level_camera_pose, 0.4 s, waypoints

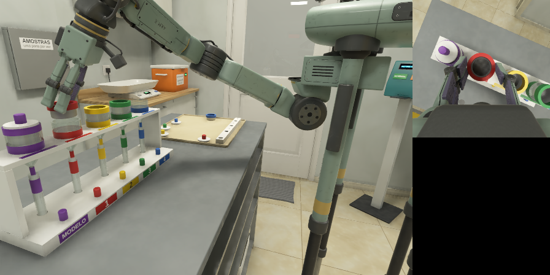R -303 90 515, -47 88 -3, -6 0 100, 57. Base. Camera 343, 1 32 95, 100 -2 0
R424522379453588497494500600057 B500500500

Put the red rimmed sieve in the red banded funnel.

R425525379452588497494500600051
